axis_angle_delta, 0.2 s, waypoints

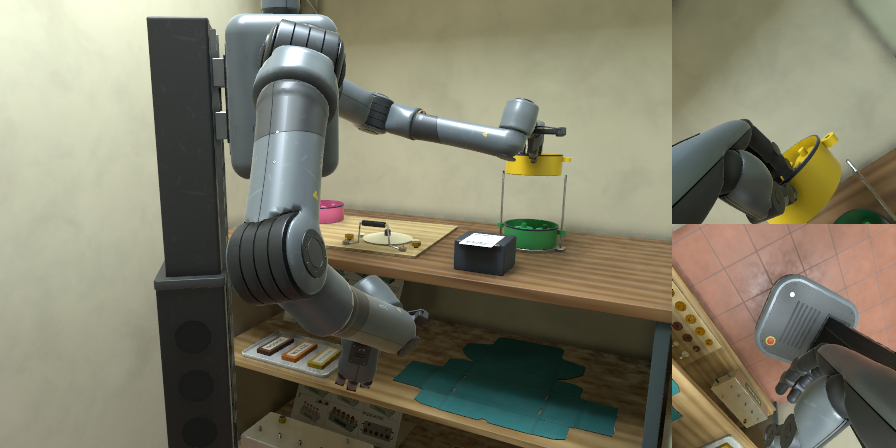R 190 -6 751, 14 92 -36, -29 -31 -91, 35, tips 17 21 124, 26 72 125, 6 73 124, -15 73 121. L 704 361 1096, 30 47 -83, -46 -69 -55, 0, tips 17 -38 122, 24 -55 125, 6 -53 125, -14 -61 120. Base. Camera -8 -1023 1244, 14 97 -21, 99 -15 -1

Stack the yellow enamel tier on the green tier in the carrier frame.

right position: 0.0 0.0 0.0; gripper: 3.5; thumb: 0.0 0.0 0.0; index: 0.0 0.0 0.0; middle: 0.0 0.0 0.0; ring: 0.0 0.0 0.0
left position: 0.1 0.0 -2.4; rotation: 0.75 -0.48 -0.46 3.3; thumb: 0.4 -2.9 -1.4; index: -0.2 2.1 -1.0; middle: 0.0 1.1 -0.6; ring: 0.0 0.3 0.0
base: 0.0 0.0 0.0
